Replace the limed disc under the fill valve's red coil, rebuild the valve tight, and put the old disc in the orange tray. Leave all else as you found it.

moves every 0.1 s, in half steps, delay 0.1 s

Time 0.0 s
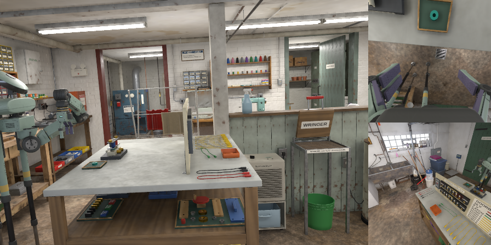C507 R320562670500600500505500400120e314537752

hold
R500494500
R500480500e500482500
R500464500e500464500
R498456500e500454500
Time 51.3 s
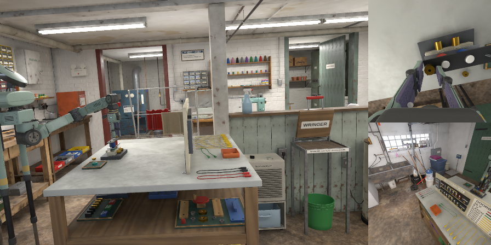C507 R376575739500600500473500404030e299540777

R500500500500494500500
R500500500500486500500
R500500500500472500500
R500500500500440500500
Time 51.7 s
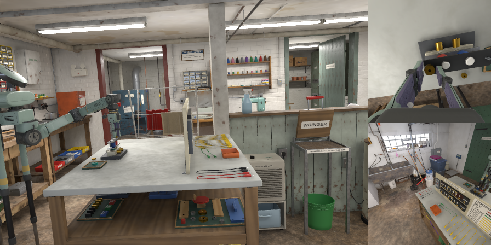C507 R376575739500600500481500402030e299540777

R500500500500410500500
R500500500500396500500
R500500500500392500500e491474495
R500500500500390500500
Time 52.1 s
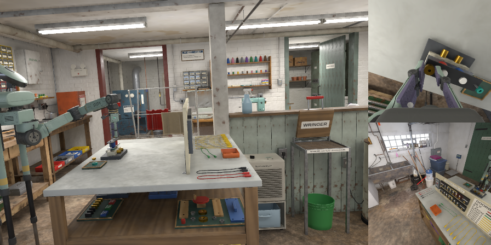C507 R376575739500600500545500411023e298537777

R500500500500390500500
R500500500500392500500
R500500500500392500500
R500500500500390500500
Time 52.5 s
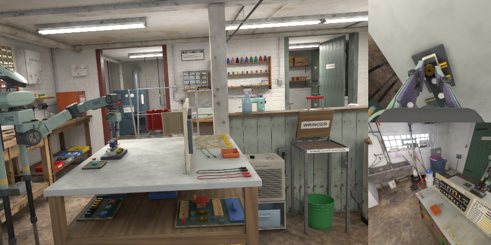C507 R376575739500600500595500470023e296532776

R500500500500392500500e495486497
R500500500500390500500e498496500
R500500500500390500500
R500500500500392500500e500502500
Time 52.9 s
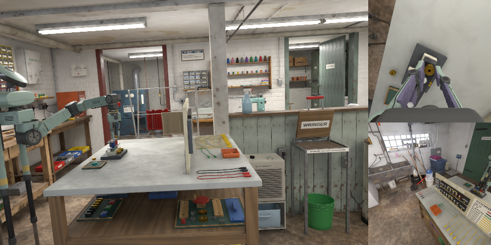C507 R376575740500600500587500549023e295528775

R500500500500392500500
R500500500500392500500e498498500
R500500500500392500500e502506502
R500500500500390500500
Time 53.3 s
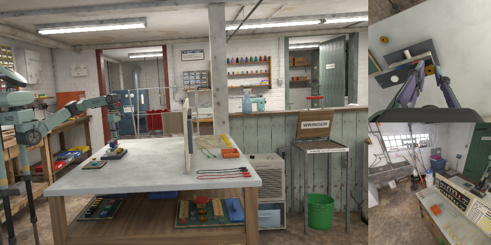C507 R376575740500600500525500597023e294528775

R500500500500394500500e500500500
R502500500500394500500e502504502
R502500500500390500500e502500500
R502500500500392500500e502506502
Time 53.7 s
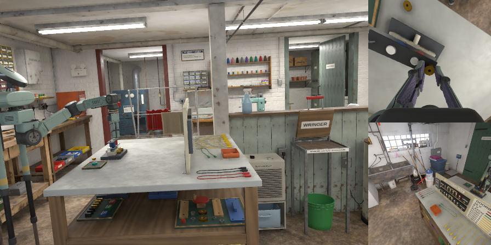C507 R376575739500600500448500585023e295528775

R502500500502392500500
R502500500502392500500e500500500
R502500500500394500500e502506502
R500500502500394500500
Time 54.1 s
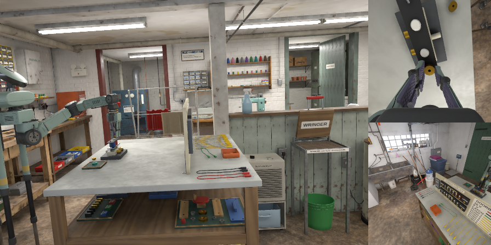C507 R376575739500600500402500522023e295528775

R500500502500390500500e498494498
R500500502502390500500e500502500
R500500502502396500500
R500500502500438500500
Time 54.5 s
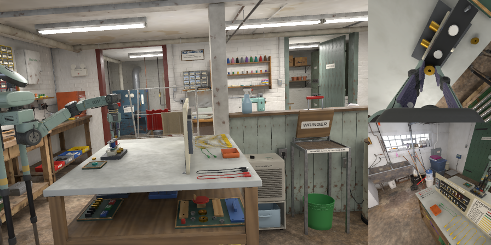C507 R376575739500600500416500446023e295528775

R500500502500476500500
hold
hold
R500500502500506500510
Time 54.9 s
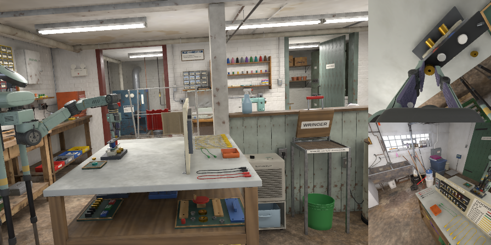C507 R376575739500600500428500430023e294527774

R500500502500518500507
R500500502500558500500
R500500498500596500500
R500500498500614500500
